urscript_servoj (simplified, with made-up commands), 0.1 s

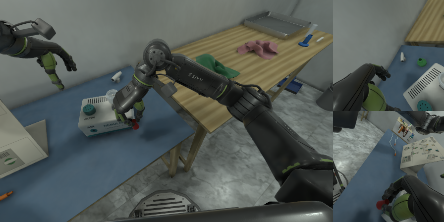R joints 70 11 -60 99 -88 85 150, 362 81 119, 0 0 -100, -38 93 0, 6, tips 15 35 124, 24 55 125, 6 57 125, -10 40 59, -21 40 54. L joints 85 63 -59 113 71 -90 44, 486 287 216, 0 0 -100, -100 1 0, 75, tips 15 -1 125, 24 -92 126, 6 -92 125, -10 -40 66, -21 -39 60. Torso joints 329. Base. Camera 98 -4 491, 62 -5 -78, -8 -100 0
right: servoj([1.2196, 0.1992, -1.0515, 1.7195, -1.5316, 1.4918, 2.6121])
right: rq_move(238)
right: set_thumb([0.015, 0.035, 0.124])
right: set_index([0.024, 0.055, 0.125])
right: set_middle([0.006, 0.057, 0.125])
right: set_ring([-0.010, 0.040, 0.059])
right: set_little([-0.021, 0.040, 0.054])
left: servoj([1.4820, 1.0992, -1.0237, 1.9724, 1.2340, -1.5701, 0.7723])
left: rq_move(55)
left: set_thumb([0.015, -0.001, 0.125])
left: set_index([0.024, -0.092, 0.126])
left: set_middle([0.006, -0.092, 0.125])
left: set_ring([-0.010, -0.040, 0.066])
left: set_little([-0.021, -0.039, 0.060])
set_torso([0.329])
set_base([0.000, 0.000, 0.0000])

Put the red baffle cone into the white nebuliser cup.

right: servoj([1.3196, 0.1257, -1.0210, 1.5839, -1.4943, 1.5268, 2.6178])
right: rq_move(255)
right: set_thumb([0.016, 0.041, 0.122])
right: set_index([0.023, 0.050, 0.123])
right: set_middle([0.006, 0.055, 0.123])
right: set_ring([-0.010, 0.040, 0.058])
right: set_little([-0.021, 0.041, 0.053])
left: set_thumb([0.015, -0.002, 0.125])
left: set_little([-0.021, -0.039, 0.059])
set_base([0.000, 0.000, -0.0001])
